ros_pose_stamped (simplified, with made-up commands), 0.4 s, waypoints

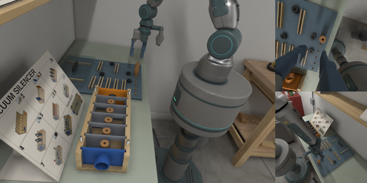R 397 -179 168, 1 1 -100, -99 -13 -1, 44. Base. Camera 353 820 621, 2 -81 -58, -98 -12 14
pose: {position: {x: 0.3975, y: -0.1786, z: 0.1684}, orientation: {x: -0.752, y: 0.659, z: 0.001, w: 0.009}}
gripper: {position: 0.0438}
base: {forward: 0.0000, left: 0.0000, turn_left: 0.000}

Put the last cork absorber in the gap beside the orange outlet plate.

pose: {position: {x: 0.3908, y: -0.2197, z: 0.1327}, orientation: {x: -0.749, y: 0.662, z: -0.002, w: 0.000}}
base: {forward: 0.0001, left: 0.0001, turn_left: 0.000}
